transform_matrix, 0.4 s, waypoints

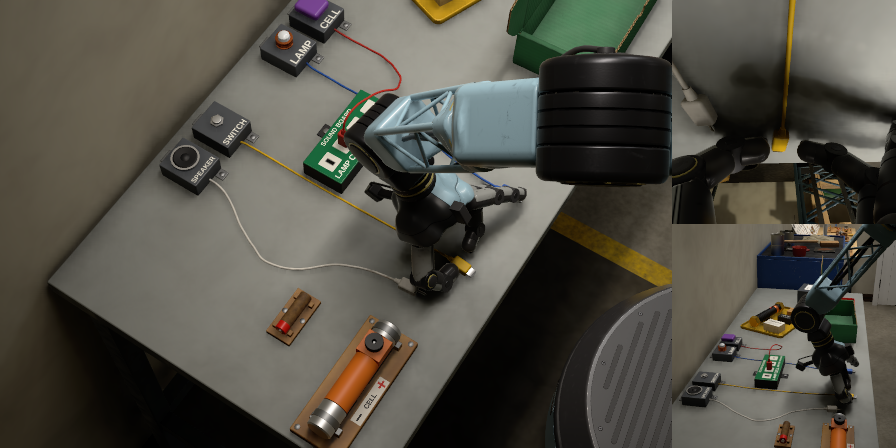R 504 163 15, -44 1 -90, -15 -99 6, 27, tips 0 -27 158, 30 119 162, 0 24 160, -30 125 157. Camera 338 886 1456, 22 -43 -88, -91 -41 -3
matrix: 0.884 -0.151 -0.442 0.504 -0.164 -0.986 0.010 0.163 -0.437 0.064 -0.897 0.015; gripper: 0.027; thumb: 0.000 -0.027 0.158; index: 0.030 0.119 0.162; middle: 0.000 0.024 0.160; ring: -0.030 0.125 0.157

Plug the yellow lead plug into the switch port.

matrix: 0.885 -0.152 -0.441 0.504 -0.164 -0.986 0.010 0.164 -0.436 0.063 -0.898 0.009; thumb: 0.000 -0.026 0.158; index: 0.030 0.124 0.157
